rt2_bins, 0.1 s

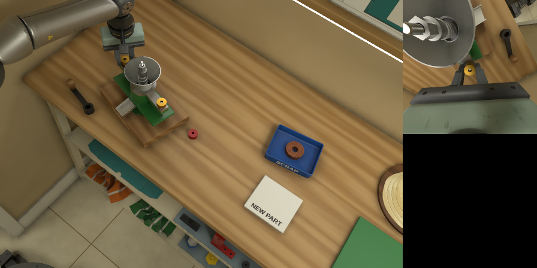R 737 79 145, 0 0 -100, -79 61 0, 25. Base. Camera 225 -476 1052, 44 23 -87, 60 -79 10

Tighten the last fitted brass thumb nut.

0 128 128 128 128 128 93 255 128 128 128
